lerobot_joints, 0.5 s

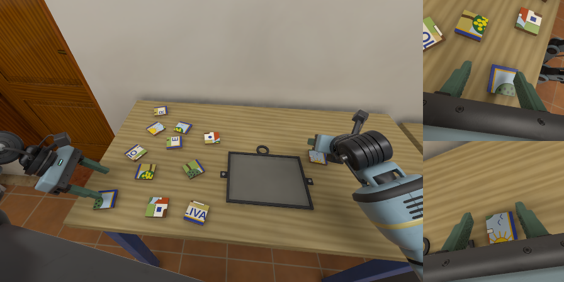R joints 58 26 -33 96 -164 72 34, 655 -230 64, 73 1 -68, 0 -100 -1, 68. L joints 4 52 23 115 -88 85 -59, 366 383 56, 22 -60 -77, -94 -34 -1, 68. Torso joints 447. Base. Head 14 47. Camera 168 19 520, 66 16 -73, 24 -97 0
{"right_j1.pos": 57.8, "right_j2.pos": 26.0, "right_j3.pos": -32.7, "right_j4.pos": 96.1, "right_j5.pos": -163.8, "right_j6.pos": 72.4, "right_j7.pos": 33.8, "right_grip.pos": 62, "left_j1.pos": 4.2, "left_j2.pos": 52.5, "left_j3.pos": 22.9, "left_j4.pos": 115.5, "left_j5.pos": -87.7, "left_j6.pos": 85.0, "left_j7.pos": -59.4, "left_grip.pos": 62, "t1.pos": 446.8, "forward.pos": 0.0, "left.pos": 0.0, "turn_left.pos": 0.0, "pan.pos": 13.8, "tilt.pos": 47.0}

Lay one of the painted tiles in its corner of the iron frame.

{"right_j1.pos": 59.0, "right_j2.pos": 26.3, "right_j3.pos": -33.9, "right_j4.pos": 95.1, "right_j5.pos": -163.2, "right_j6.pos": 72.4, "right_j7.pos": 35.1, "right_grip.pos": 62, "left_j1.pos": 4.3, "left_j2.pos": 52.5, "left_j3.pos": 23.0, "left_j4.pos": 115.5, "left_j5.pos": -87.6, "left_j6.pos": 85.1, "left_j7.pos": -59.4, "left_grip.pos": 62, "t1.pos": 446.3, "forward.pos": -0.1, "left.pos": 0.1, "turn_left.pos": 0.0, "pan.pos": 13.8, "tilt.pos": 46.9}
